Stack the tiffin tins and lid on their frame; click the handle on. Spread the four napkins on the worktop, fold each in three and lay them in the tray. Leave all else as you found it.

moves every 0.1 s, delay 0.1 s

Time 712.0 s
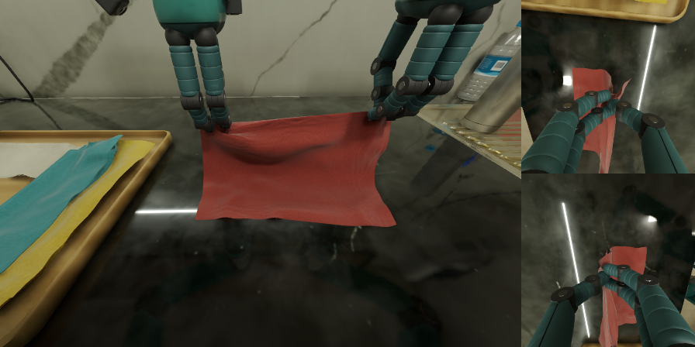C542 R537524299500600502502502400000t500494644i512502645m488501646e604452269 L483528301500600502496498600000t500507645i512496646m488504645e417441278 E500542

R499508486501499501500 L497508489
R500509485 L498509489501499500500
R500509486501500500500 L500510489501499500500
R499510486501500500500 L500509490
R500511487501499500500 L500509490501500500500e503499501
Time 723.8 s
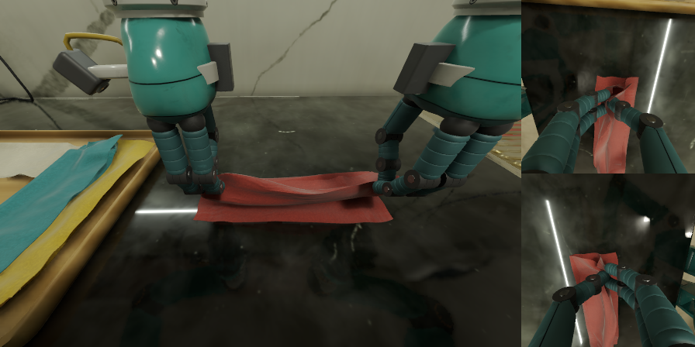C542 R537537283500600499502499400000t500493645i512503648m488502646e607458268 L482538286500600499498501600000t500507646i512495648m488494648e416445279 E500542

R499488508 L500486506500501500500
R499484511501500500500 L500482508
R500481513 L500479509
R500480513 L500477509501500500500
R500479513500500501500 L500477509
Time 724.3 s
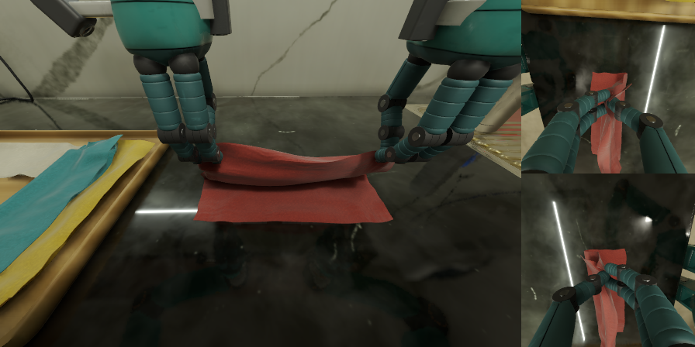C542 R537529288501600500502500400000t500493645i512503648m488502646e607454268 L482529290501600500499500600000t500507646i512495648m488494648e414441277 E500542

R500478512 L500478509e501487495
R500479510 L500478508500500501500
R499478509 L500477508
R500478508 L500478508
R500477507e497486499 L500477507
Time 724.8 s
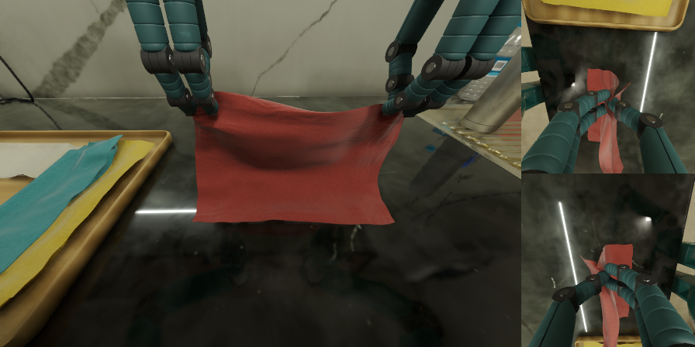C542 R537517294500600500502500400000t500493645i512503648m488502646e606449267 L482516294500600500498500600000t500507646i512495648m488494648e414434274 E500542

R500477506 L500477506
R500476506 L500477505
R500475505 L500476505
R500476502 L499477503
R500477501 L500478501
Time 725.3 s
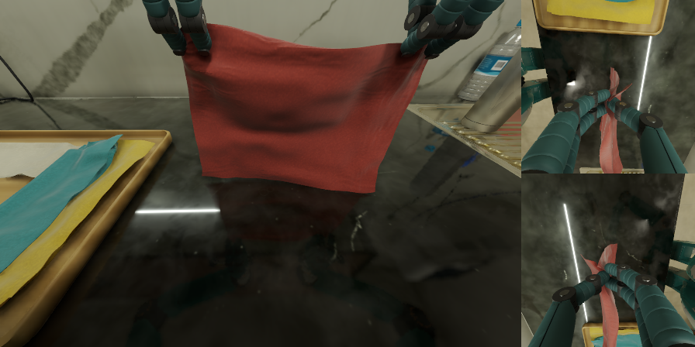C542 R537503297500600501502501400000t500493645i512503648m488502646e605443266 L482503297500600500498500600000t500507646i512495648m488494648e413429272 E500542

R500480501 L500479501
R500483500 L500483500
R500488500 L500488500
R500492500 L500491500
R500495500
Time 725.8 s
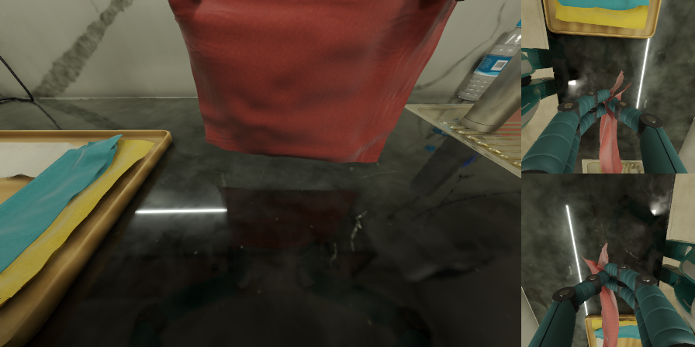C542 R537494298500600501502501400000t500493645i512503648m488502646e604439265 L482494298500600500498500600000t500507646i512495648m488494648e413425270 E500542

hold
hold
L500500500500501500500
hold
hold
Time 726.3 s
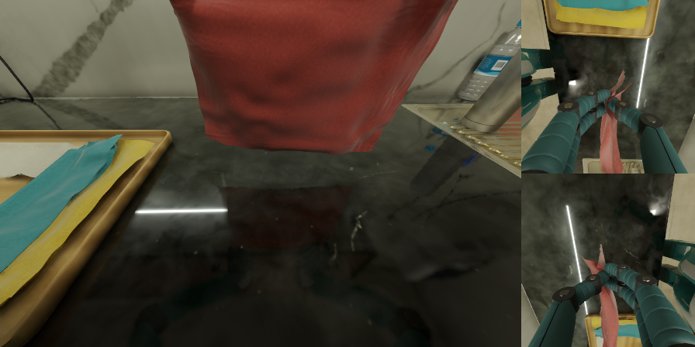C542 R537493298500600501502501400000t500493645i512503648m488502646e604438265 L482493298500600500499500600000t500507646i512495648m488494648e413425270 E500542

hold
hold
R500501501 L500501501
R499502502 L500501503
R499501502
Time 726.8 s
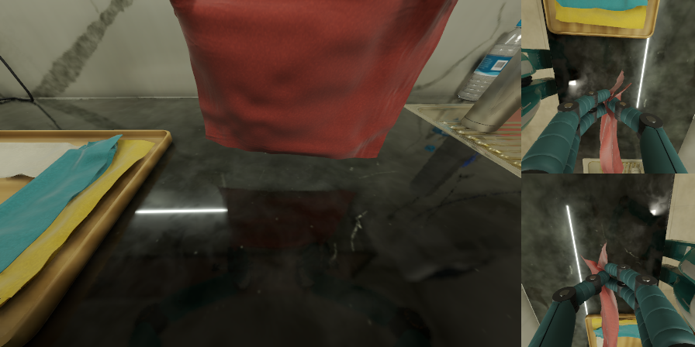C542 R537494298500600501502501400000t500493645i512503648m488502646e604438265 L482493298500600500499500600000t500507646i512495648m488494648e413425270 E500542

R500500501
L500500500
hold
hold
hold
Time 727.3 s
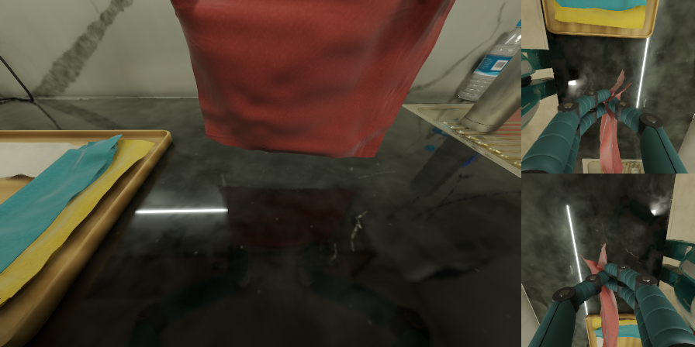C542 R536494298500600501502501400000t500493645i512503648m488502646e604438265 L482493298500600500499500600000t500507646i512495648m488494648e413425270 E500542

hold
hold
hold
hold
hold
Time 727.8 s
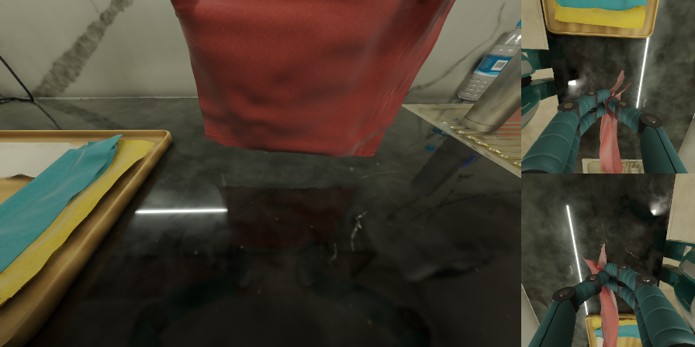C542 R536494298500600501502501400000t500493645i512503648m488502646e604438265 L482493298500600500499500600000t500507646i512495648m488494648e413425270 E500542

hold
B499502499
B497505496
B494511493
B491517489
B488522486
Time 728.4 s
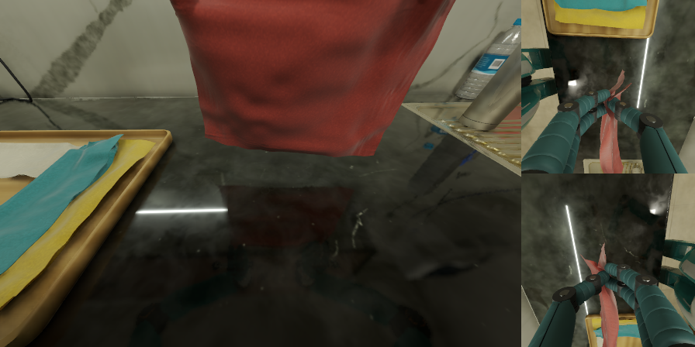C542 R538492301499600500500500400000t500493645i512503648m488502646e605436267 L483491302500600500501500600000t500507646i512495648m488494648e414423274 E500542

B486526483
B484529481
B482532478
B481534477
B481535476
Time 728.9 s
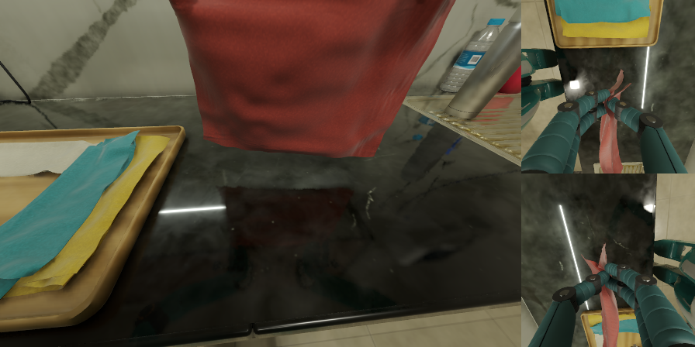C542 R536493300500600501500501400000t500493645i512503648m488502646e603437266 L482492302500600500501500600000t500507646i512495648m488494648e412424274 E500542

B481536476
B481536477
B481534478
B483532479
B485529480
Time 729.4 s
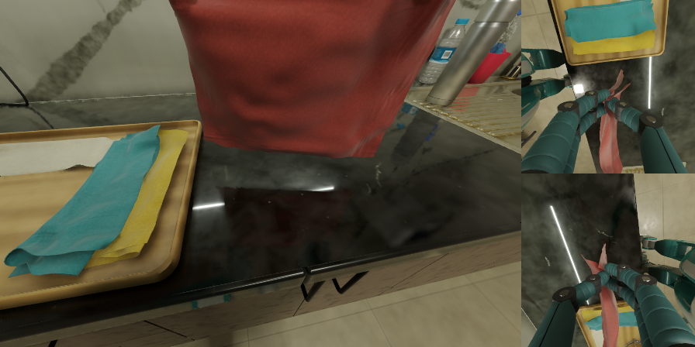C542 R534492300500600501501501400000t500493645i512503648m488502646e601437267 L479492301500600500500500600000t500507646i512495648m488494648e411424272 E500542

B486525483
B488520486
B491516489
B494511493
B497505497
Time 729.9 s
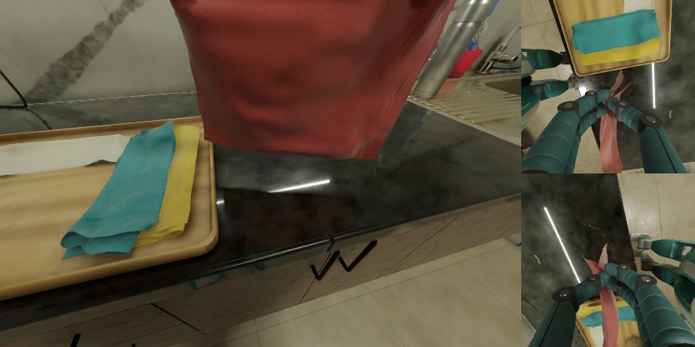C542 R538491302500600501501501400000t500493645i512503648m488502646e605436268 L483491302500600500500500600000t500507646i512495648m488494648e414423275 E500542

hold
hold
hold
hold
hold
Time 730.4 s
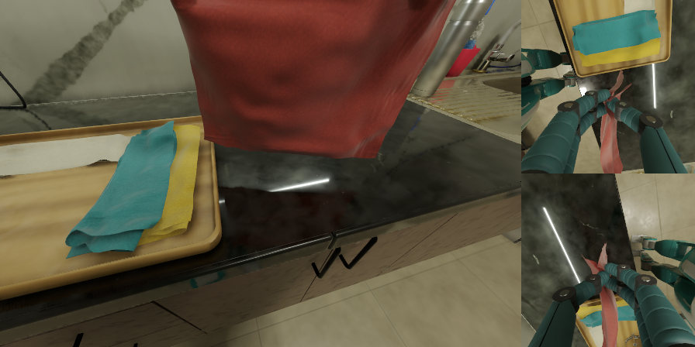C542 R538496302500600501502501400000t500493645i512503648m488502646e605440270 L483495302500600500499500600000t500507646i512495648m488494648e414427274 E500542

hold
hold
hold
hold
hold
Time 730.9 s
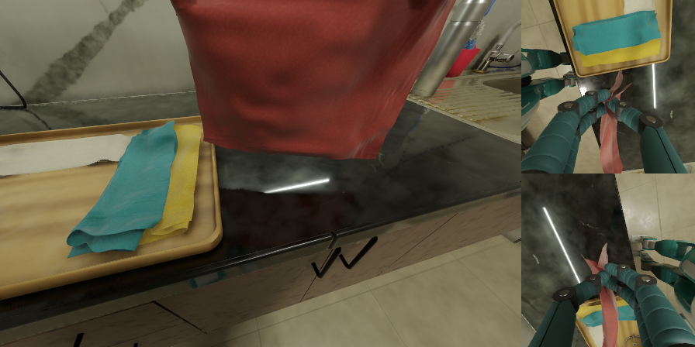C542 R538496302500600501502501400000t500493645i512503648m488502646e605440270 L483495302500600500499500600000t500507646i512495648m488494648e414427274 E500542

hold
hold
hold
hold
hold
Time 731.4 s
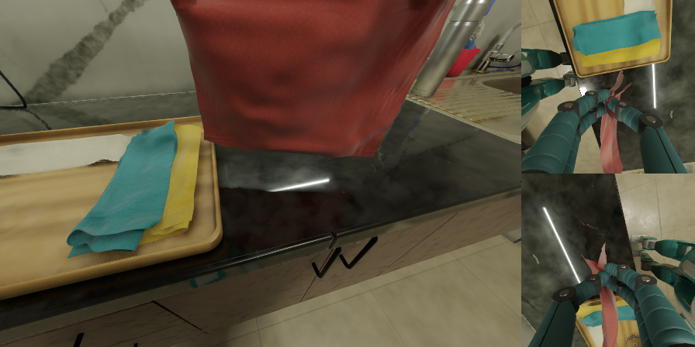C542 R538496302500600501502501400000t500493645i512503648m488502646e605440270 L483495302500600500499500600000t500507646i512495648m488494648e414427274 E500542

hold
hold
hold
R495497500500501500500 L496497502500501500500
R490493499501503500500 L491494504501503500500
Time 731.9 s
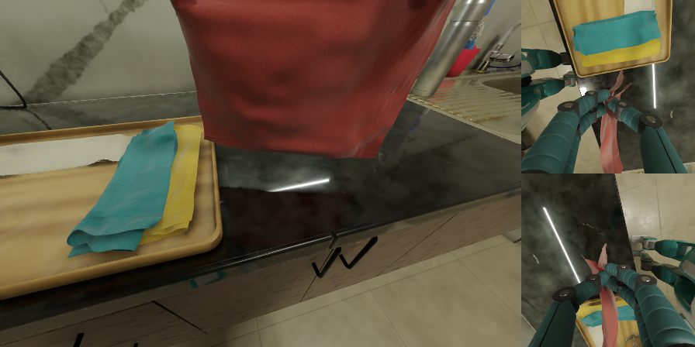C542 R538496302500600501502501400000t500493645i512503648m488502646e605440270 L483495302500600500499500600000t500507646i512495648m488494648e414427274 E500542

R483493499501505500500 L486494507500504500500
R478495499500506500500 L482495511499506500500
R473495501500508500500 L477495515499507500500
R469494501500510500500 L473494516499508500500
R466493500500510500500 L472495517499509500500
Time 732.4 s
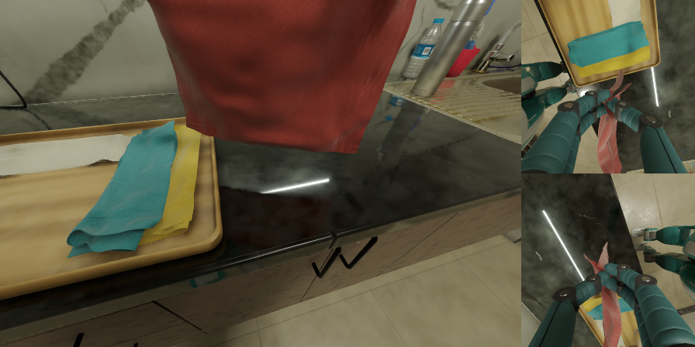C542 R526492302500600501490501401000t500494645i512503648m488502646e597438274 L473492308500600499510501600000t500507646i512495648m488494648e409428272 E500542

R466493500500509500500e470491510 L472495517499509501500
R467494500500510500500e470490508 L472494517499509501500
R468495499500510501500e471492507 L473495516499509501500
R470496497500510501500 L475496515499509501500
R472497494500511500500 L478497514499510501500
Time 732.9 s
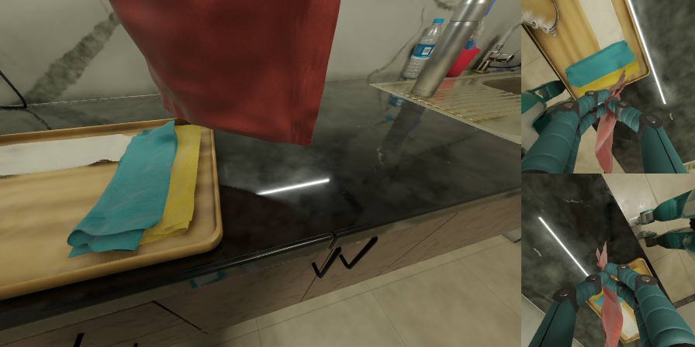C542 R508489302500600501471501404000t500494645i512503648m488501646e581434280 L457489317499600497527504596000t500507646i512495648m488494648e402431270 E500542

R473499491501512500500 L482498512499511501500
R475500490501512501500 L485499510499511501500
R476500490500512501500 L487499509499511501500
R475500490500512500500 L487500508499511501500
R475500490500512500500e477493499 L487500509499512501500
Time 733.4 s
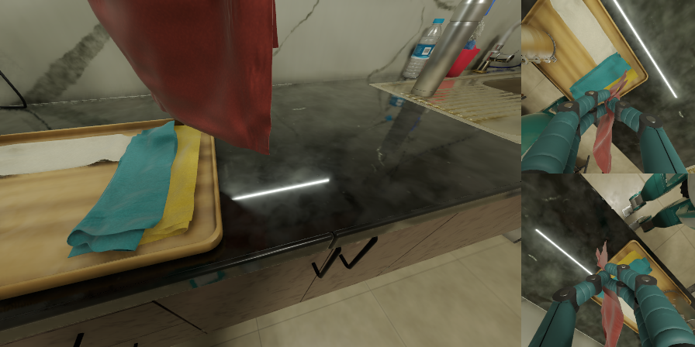C542 R493488297500600501450501413000t500494645i512503648m488501646e568432282 L448488323496600494546507589000t500507646i512495648m488494648e400433270 E500542

R475500489500511501500 L486500509499512501500
R475501488500511501500 L487500507499511501500
R474501489500512500500 L488500506499511501500
R474501489500512500500 L488500505499511501500
R473501488500512501500 L488501504499511502500
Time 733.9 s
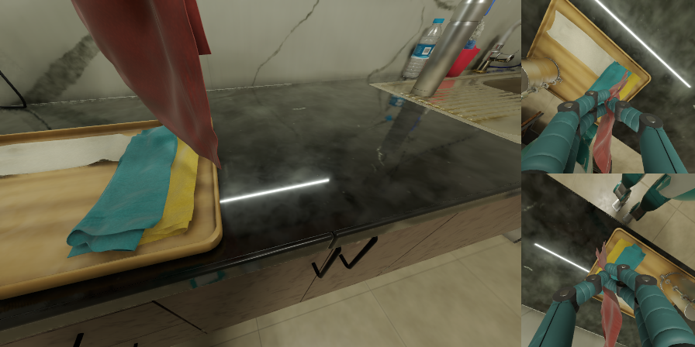C542 R479488291501600501432501427000t500494645i512503648m488501646e554429281 L440488327493600493564510576000t500507646i512495648m488494648e400435270 E500542

R473501488500512501500e474495494 L489501503499511502500
R472501488500512500500e473494492 L489502502499512501500
R472502488501511500500 L489502502499512501500
R472503488500511501500 L488502502499511502500
R472502489500511501500 L488501502500511502500e497498497
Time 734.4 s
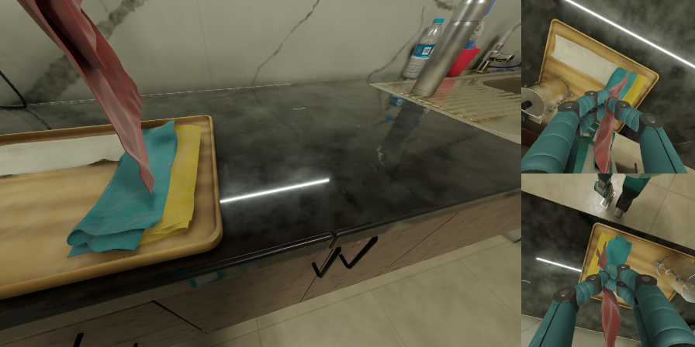C542 R464489284501600501418501443000t500494645i512503648m488501646e539427278 L434489328489599493579513560000t500507646i512495648m488494648e399436270 E500542

R471503489500511501500 L488502500499511501500e495498495
R469505489500510500500 L486503498499512501500
R468506489500510500500 L483506497500512501500
R468506489501510501500 L481507497500511501500
R469505489501509501500e470504484 L481506496500511501500
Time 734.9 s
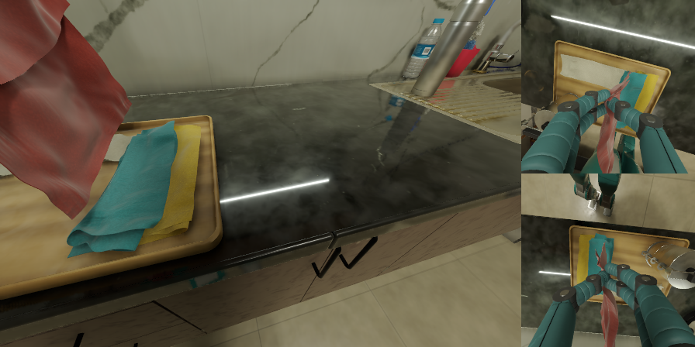C542 R447492278501600501408501461000t500494645i512503648m488501646e523429272 L426491327485599495590516541000t500507646i512495648m488494648e395436268 E500542

R473505491500508500500e473505483 L483506496500510501500
R478504493500507500500 L486505496500508501500
R484503494500505501500 L490503497500506500500
R489503496500504501500 L493503498500504500500
R494501499
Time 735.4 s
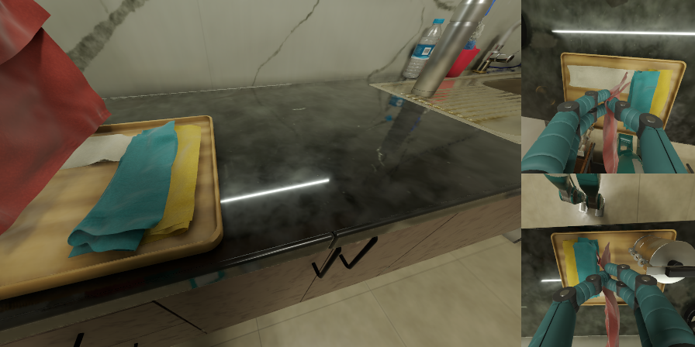C542 R435494273500600501404500474000t500494645i512503648m488501646e509433264 L418494325484599497595517526000t500507646i512495648m488494648e389438263 E500542

hold
hold
hold
hold
hold
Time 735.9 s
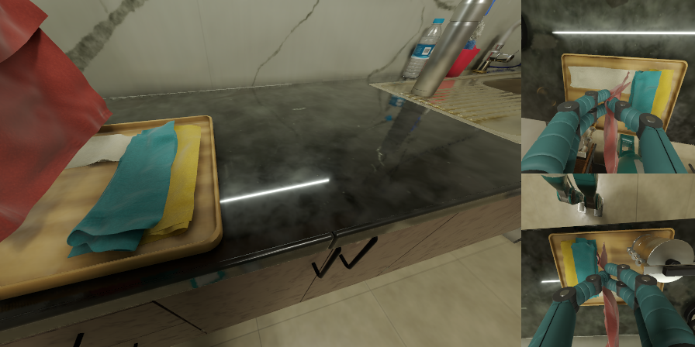C542 R433494273500600501403500475000t500494645i512503648m488501646e508433263 L417494325484599497595517526000t500507646i512495648m488494648e389438263 E500542

R500498500
R501497500 L500499500
hold
R500499500
hold
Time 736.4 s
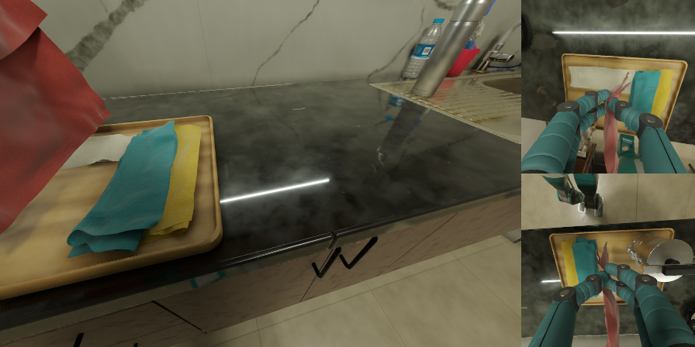C542 R434493273500600501403500475000t500494645i512503648m488501646e508433263 L417493325484599497595517526000t500507646i512495648m488494648e389438263 E500542

hold
hold
hold
hold
hold
R500502500 L499502499
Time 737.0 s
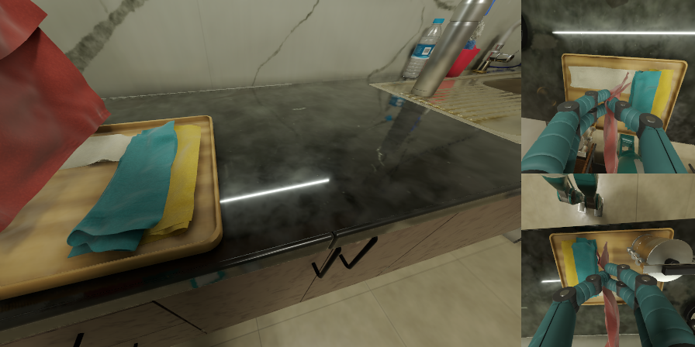C542 R434493273500600501403500475000t500494645i512503648m488501646e508433263 L417493325484599497595517526000t500507646i512495648m488494648e389438263 E500542

R500503500 L497503499499500501500
R499505499 L495505499499499501500
R499506500 L494507498499498501500
R499508500 L492509497499497502500
R499510500499500500500 L492509497499497502500
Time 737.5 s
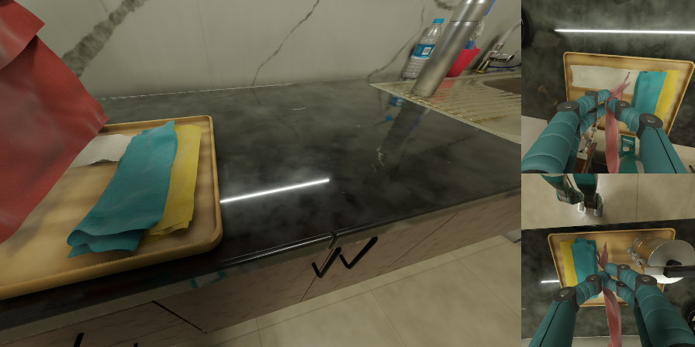C542 R433496273500600501403500475000t500494645i512503648m488501646e507434263 L415496324482598495594519527000t500507646i512495648m488494648e388439262 E500542

R500510500 L493510498499497501500
R500509500 L495512498499498501500
R500509500 L498513499
R501510500 L502512500
R503509501 L506509502
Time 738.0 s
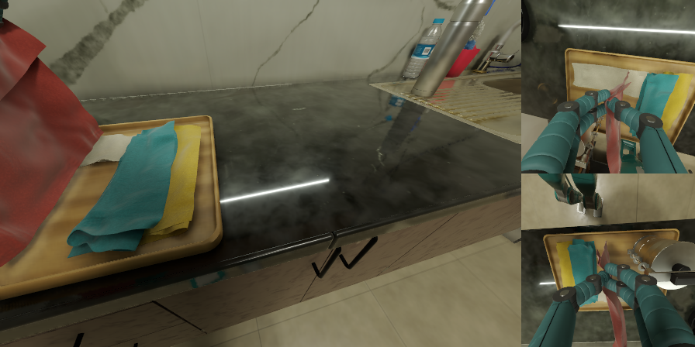C542 R433501273500600500403500475000t500494645i512503648m488501646e507437264 L412502323480598493593521530000t500507646i512495648m488494648e387441262 E500542

R504507501 L509507503501501499500
R506505502 L512505504501502498500
R508505502e506497504 L514503504500502498500
R509504502e507496504 L514502504500501498500
R509503502e508497505 L514502504501501498500
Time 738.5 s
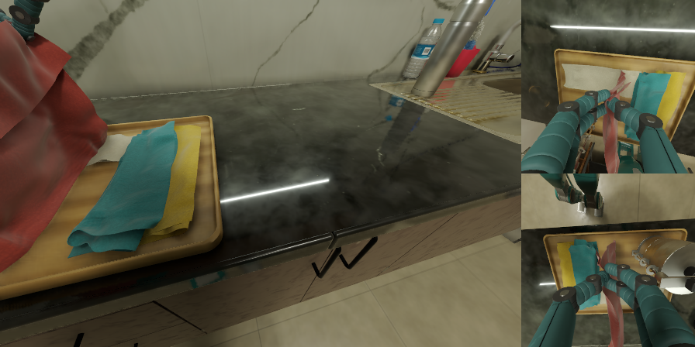C542 R436505274500600500403500474000t500494645i512503648m488501646e510438267 L418506325482598494594519528000t500507646i512495648m488494648e389443265 E500542

R509503502 L513503503501502498500
R509503503 L513503503501502497500
R509503503 L513503504501502497500
R509503502 L513503504501501497500
R508502502 L511502503500501498500
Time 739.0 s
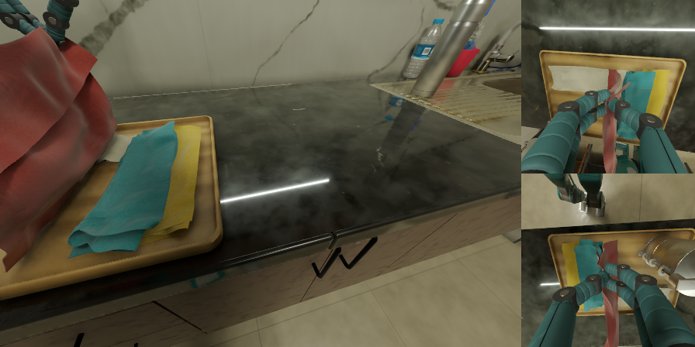C542 R441507275500600500403500475000t500494645i512503648m488501646e515437270 L426507327487599496596514526000t500507646i512495648m488494648e391444267 E500542

R506502502 L509502502500501498500
R504502502 L507501502
R503501501 L505501501501500499500
hold
hold
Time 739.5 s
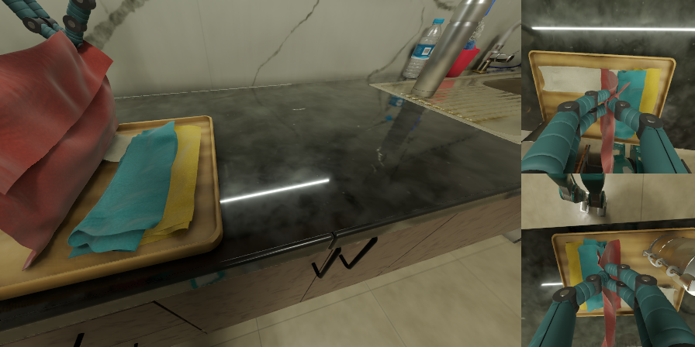C542 R444507276500600500403500475000t500494645i512503648m488501646e518436272 L430508328489599497596511525000t500507646i512495648m488494648e393445269 E500542

L500500500
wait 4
R500500499
hold
hold
hold
R502501501 L502501501
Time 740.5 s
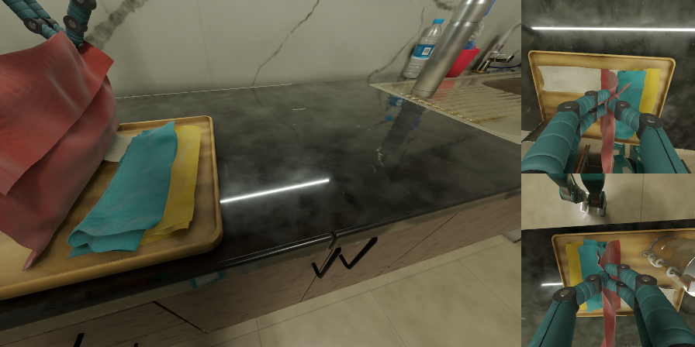C542 R444508275500600500403500475000t500494645i512503648m488501646e518436272 L430508328489599497596511525000t500507646i512495648m488494648e393445269 E500542

R504503501 L504503501500500499500
R507505502 L505505501
R509506503 L507505502500500499500
R511507503 L510507503500500498500
R512508504 L511508504501499498500
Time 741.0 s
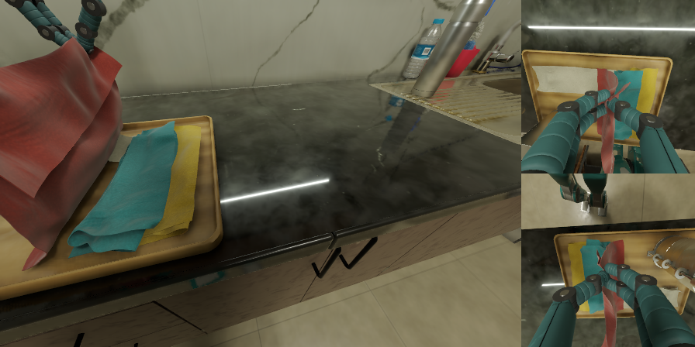C542 R447510276500600500403500475000t500494645i512503648m488501646e520437274 L433510329491600497596509525000t500507646i512495648m488494648e394446270 E500542

R513509505e510499505 L511509503501499498500
R513509504 L512509503500499498500
R513509503 L512509503500500498500
R513510504 L511509503501500498500e505502504
R513510504 L510510503501499498500e505502504
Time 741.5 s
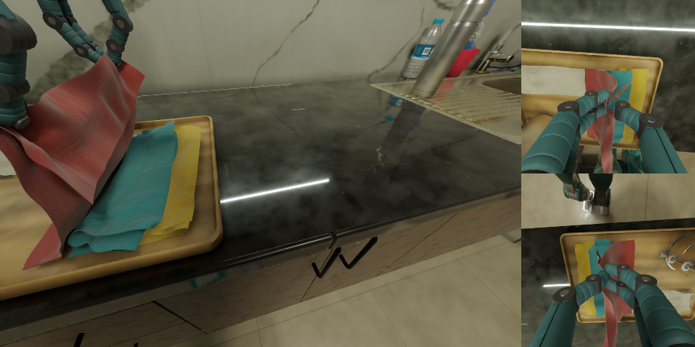C542 R455515278500600500403500475000t500494645i512503648m488501646e526437277 L439516331495600498596506526000t500507646i512495648m488494648e397449273 E500542

R512510503 L511510503501499498500e505504505
R512511503 L511510503500499498500
R512511503 L510510503500500498500
R512510503 L510509503501500498500
R512510503 L510509503
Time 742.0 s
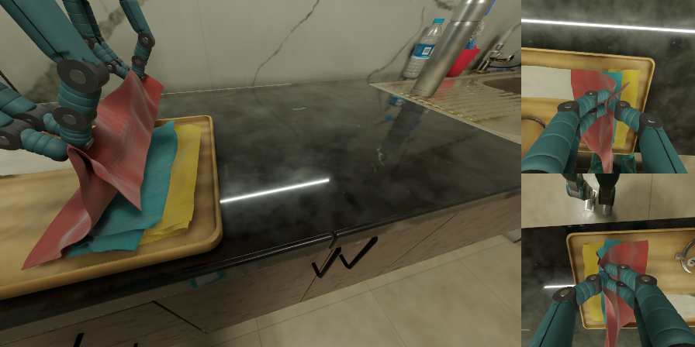C542 R461520280500600500403500475000t500494645i512503648m488501646e532438280 L444520333498600499596502527000t500507646i512495648m488494648e400451275 E500542

R511509503 L509509502500499499500
R508508502 L508508502
R506506502 L505505502500500499500
R504504501 L503503501501500499500
R502502500 L502502500
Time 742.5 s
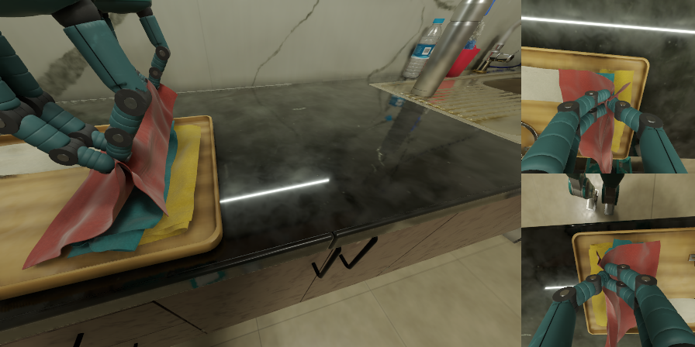C542 R466525282500600500403500475000t500494645i512503648m488501646e536440282 L449525334500600499596500528000t500507646i512495648m488494648e402453277 E500542

hold
L500500500
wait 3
L500500499
hold
hold
